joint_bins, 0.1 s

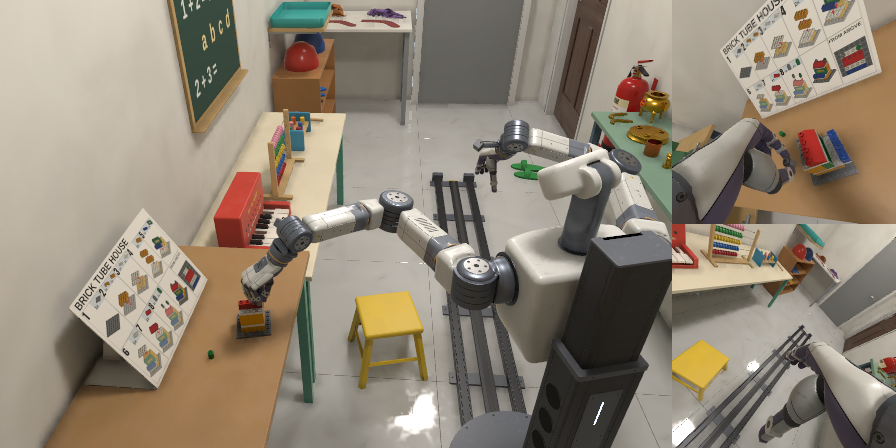R joints 100 22 -74 98 -114 99 -109, 564 -26 234, 0 0 -100, 100 0 0, 96, tips 15 -12 123, 21 106 124, 4 106 125, -13 107 122, -28 104 102. L joints 91 14 80 103 -80 -64 -22, 270 723 127, -1 1 -100, 12 -99 -1, 3, tips 15 -35 124, 16 -60 125, 7 -45 63, -10 -43 56, -22 -41 51. Torso joints 500. Base. Camera -811 693 1076, 82 -14 -56, -18 -98 -2

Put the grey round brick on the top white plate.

128 128 128 128 128 128 128 255 128 128 128 128 128 128 128 128 128 128 128 128 128 128 128 128 127 131 128 129 131 128 1 128 128 128 128 128 128 128 128 128 128 128 128 128 128 128 128 128 128 128
